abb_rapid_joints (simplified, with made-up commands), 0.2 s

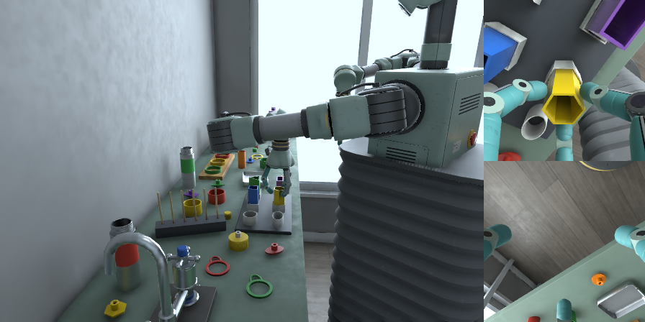R joints 110 52 -110 122 -111 96 156, 416 -249 212, 0 0 -100, 47 88 0, 112, tips 0 -66 147, 55 32 147, -55 32 147. L joints 77 31 -91 116 -138 107 -29, 419 108 90, 0 1 -100, 18 -98 0, 38, tips 0 26 146, 25 -14 146, -23 -14 146. Torso joints 414. Base. Camera -289 917 546, 71 -64 -31, -67 -74 -2
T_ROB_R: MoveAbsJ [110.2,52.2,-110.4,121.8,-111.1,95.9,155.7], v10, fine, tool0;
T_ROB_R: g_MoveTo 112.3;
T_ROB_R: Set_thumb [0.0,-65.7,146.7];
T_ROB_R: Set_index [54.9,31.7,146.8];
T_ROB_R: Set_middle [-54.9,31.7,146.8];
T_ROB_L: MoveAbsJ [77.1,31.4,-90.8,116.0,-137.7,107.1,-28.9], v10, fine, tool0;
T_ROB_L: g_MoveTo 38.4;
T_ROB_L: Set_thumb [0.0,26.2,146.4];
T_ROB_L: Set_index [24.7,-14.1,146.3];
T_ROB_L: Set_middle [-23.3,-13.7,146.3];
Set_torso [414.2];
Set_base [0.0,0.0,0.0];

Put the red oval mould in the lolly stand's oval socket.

T_ROB_R: MoveAbsJ [110.3,52.2,-110.4,121.9,-111.1,96.0,155.8], v10, fine, tool0;
T_ROB_R: g_MoveTo 95.6;
T_ROB_R: Set_thumb [0.0,-59.8,146.7];
T_ROB_R: Set_index [44.9,25.7,146.8];
T_ROB_R: Set_middle [-44.9,25.7,146.8];
T_ROB_L: MoveAbsJ [81.2,34.2,-88.8,118.4,-134.1,110.1,-29.5], v200, fine, tool0;
T_ROB_L: g_MoveTo 46.2;
T_ROB_L: Set_thumb [0.0,30.7,146.4];
T_ROB_L: Set_index [27.0,-15.7,146.3];
T_ROB_L: Set_middle [-27.0,-16.0,146.3];
Set_base [0.1,0.3,0.0];
